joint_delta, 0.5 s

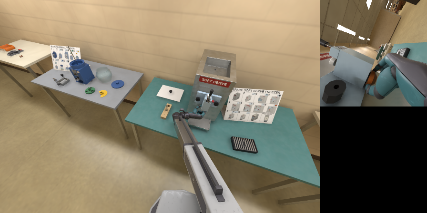R joints -26 62 274 78 98 39, 761 110 210, 84 -44 32, -46 -89 -2, 18, tips 14 19 122, 15 71 123, 7 33 74, -8 29 66, -17 31 59. Torso joints 704. Base. Head 21 48. Camera 28 201 961, 62 24 -75, 36 -93 0

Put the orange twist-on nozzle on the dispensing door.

R511481457432383555484t503516496i502484497m500499497r500500497l501500499 B500500500
